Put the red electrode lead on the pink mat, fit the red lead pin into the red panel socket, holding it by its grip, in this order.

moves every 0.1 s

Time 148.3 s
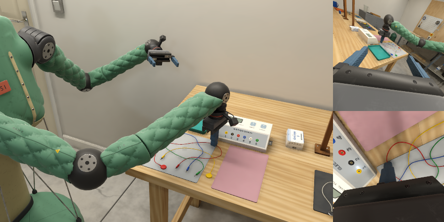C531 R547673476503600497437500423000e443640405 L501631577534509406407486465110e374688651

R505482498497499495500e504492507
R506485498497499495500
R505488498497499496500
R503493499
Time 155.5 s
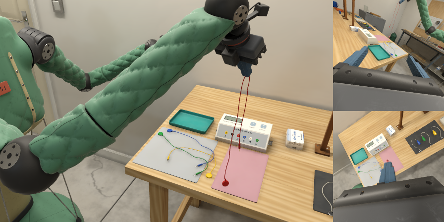C531 R553576423541582541571500430000e431598360 L501631577534508406407486465110e374688651

hold
hold
hold
hold
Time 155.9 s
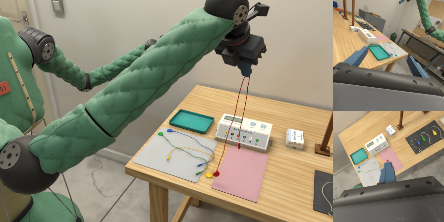C531 R553576423541582541571500430000e431598360 L501631577534508406407486465110e374688651

hold
hold
hold
hold
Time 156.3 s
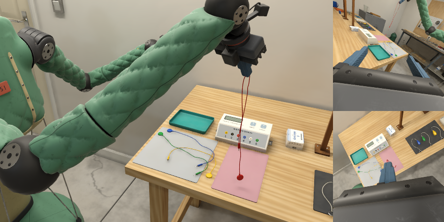C531 R553576423541582541571500430000e431598360 L501631577534508406407486465110e374688651

hold
hold
hold
hold
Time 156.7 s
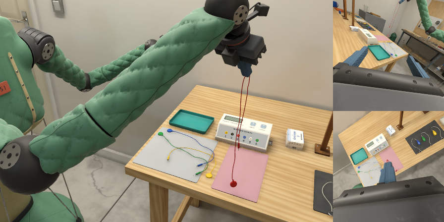C531 R553576423541582541571500430000e431598360 L501631577534508406407486465110e374688651

hold
hold
hold
hold
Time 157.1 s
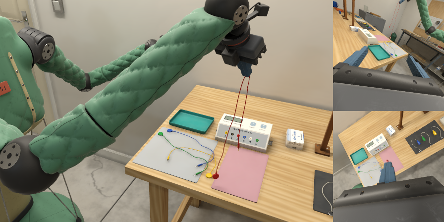C531 R553576423541582541571500430000e431598360 L501631577534508406407486465110e374688651

hold
hold
hold
hold
